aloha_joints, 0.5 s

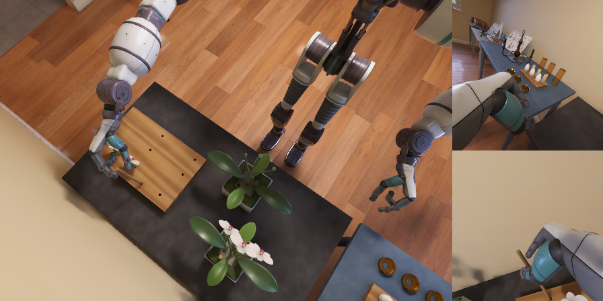R joints 44 55 -45 81 87 -23 40, 808 -363 265, 29 76 -58, 93 -36 0, 12, tips 21 35 153, 23 81 155, 9 54 93. L joints -45 36 7 130 -35 -41 144, 342 426 133, 74 -27 -62, -35 -94 -1, 12, tips 21 -35 153, 23 -81 155, 9 -54 93. Torso joints 567. Base. Camera 786 56 1147, -26 -19 -95, -59 81 0
[-0.790, 0.633, 0.117, 2.265, -0.607, -0.722, 2.505, 0.10, 0.021, -0.035, 0.153, 0.023, -0.081, 0.155, 0.009, -0.054, 0.093, 0.769, 0.967, -0.787, 1.419, 1.520, -0.406, 0.703, 0.10, 0.021, 0.035, 0.153, 0.023, 0.081, 0.155, 0.009, 0.054, 0.093, 0.567, 0.000, 0.000, 0.000]

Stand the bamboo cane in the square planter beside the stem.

[-0.790, 0.633, 0.117, 2.265, -0.607, -0.721, 2.505, 0.10, 0.021, -0.035, 0.153, 0.023, -0.081, 0.155, 0.009, -0.054, 0.093, 0.771, 0.961, -0.790, 1.418, 1.507, -0.403, 0.713, 0.05, 0.021, 0.039, 0.153, 0.023, 0.076, 0.155, 0.009, 0.054, 0.092, 0.567, 0.000, 0.000, 0.000]
